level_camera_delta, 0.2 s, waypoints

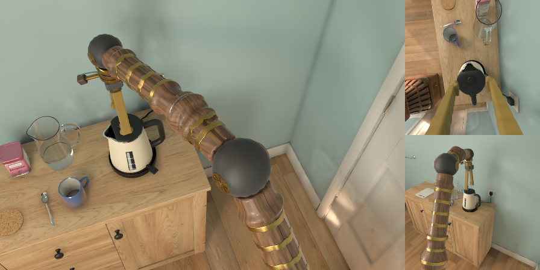R -262 1316 904, 0 100 0, -37 0 93, 90. Camera 1593, 1 85 53, 100 -1 0

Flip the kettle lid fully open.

R507518496500501500462
